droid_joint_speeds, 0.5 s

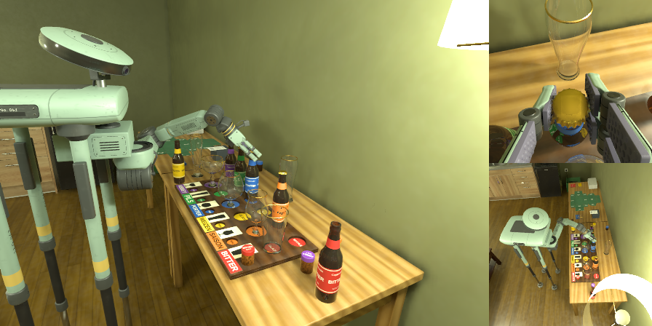R joints -87 94 61 126 96 73 -37, 712 124 236, 71 -9 -70, -11 -99 2, 29. Torso joints 594. Base. Camera 310 -991 602, 29 90 -33, 95 -30 2

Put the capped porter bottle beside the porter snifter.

[-0.01, -0.03, 0.05, 0.03, 0.05, -0.02, -0.01, 0.85, 0.000, 0.000, 0.000, 0.000]
